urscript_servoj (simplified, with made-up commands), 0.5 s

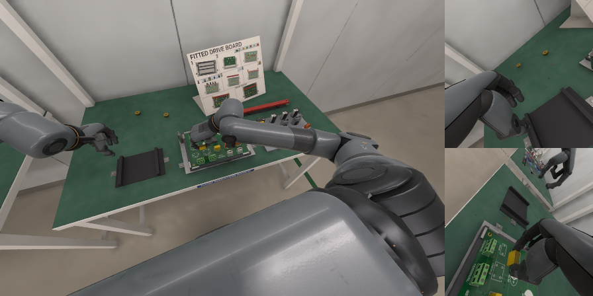R joints 24 56 -44 129 53 -57 -11, 478 -75 69, 19 -2 -98, 30 95 4, 10, tips 16 28 123, 25 64 125, 6 45 63, -14 43 57. L joints 67 91 -71 117 -113 51 -129, 527 229 150, 0 0 -100, -100 6 0, 35, tips 17 -21 124, 26 -72 125, 6 -72 125, -13 -40 66. Torso joints 648. Base. Head -21 56. Camera 116 -26 578, 52 -20 -83, -36 -93 0
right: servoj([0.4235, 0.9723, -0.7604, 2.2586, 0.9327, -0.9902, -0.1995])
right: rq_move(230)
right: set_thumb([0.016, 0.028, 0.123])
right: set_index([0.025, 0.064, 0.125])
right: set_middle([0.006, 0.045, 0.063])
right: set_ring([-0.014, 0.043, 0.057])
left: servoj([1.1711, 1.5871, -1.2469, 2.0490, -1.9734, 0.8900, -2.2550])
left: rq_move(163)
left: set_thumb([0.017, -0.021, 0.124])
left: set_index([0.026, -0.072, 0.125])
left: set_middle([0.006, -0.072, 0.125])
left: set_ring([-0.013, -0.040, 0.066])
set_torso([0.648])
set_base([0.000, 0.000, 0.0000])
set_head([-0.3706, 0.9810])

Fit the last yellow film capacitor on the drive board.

right: servoj([0.4449, 0.8576, -0.8537, 2.1832, 0.8084, -0.9807, -0.1631])
right: rq_move(255)
right: set_thumb([0.022, 0.050, 0.116])
right: set_index([0.023, 0.042, 0.116])
right: set_middle([0.006, 0.045, 0.064])
right: set_ring([-0.013, 0.042, 0.057])
left: servoj([1.1702, 1.5880, -1.2471, 2.0483, -1.9719, 0.8876, -2.2565])
left: set_thumb([0.017, -0.022, 0.124])
left: set_middle([0.006, -0.071, 0.125])
set_base([0.000, 0.000, -0.0005])
set_head([-0.3695, 0.9810])
